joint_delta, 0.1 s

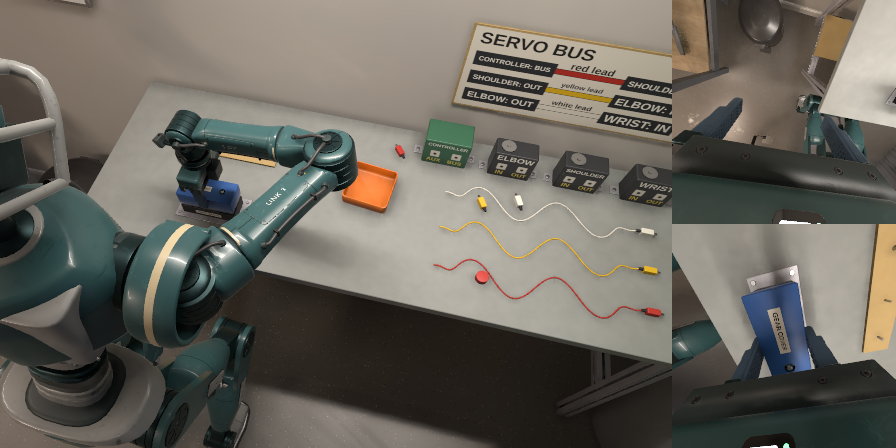R joints 91 31 -102 117 -95 80 -4, 364 -80 73, 1 0 -100, 100 1 1, 55. L joints 6 112 7 116 116 -92 27, 332 395 268, 0 0 -100, 0 -100 0, 110. Torso joints 322. Base. Camera -179 -498 1031, 48 11 -87, 24 -97 1

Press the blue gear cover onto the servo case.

R495498496498493496501490
